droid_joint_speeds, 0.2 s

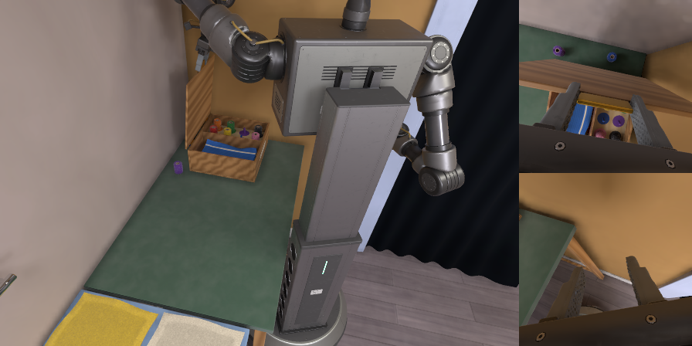R joints -33 14 -3 133 -13 -54 16, 341 -249 187, 68 13 -72, 20 -98 2, 50. L joints 124 37 -132 109 -76 6 -137, 524 390 443, 11 29 -95, 93 -36 0, 60. Torso joints 941. Base. Camera -757 387 969, 74 -16 -65, -16 -99 6

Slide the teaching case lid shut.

[0.00, 0.01, 0.00, 0.00, -0.01, 0.01, 0.02, 0.55, -0.06, -0.15, 0.14, 0.26, -0.01, 0.00, 0.42, 0.49, 0.000, 0.000, 0.000, 0.00]
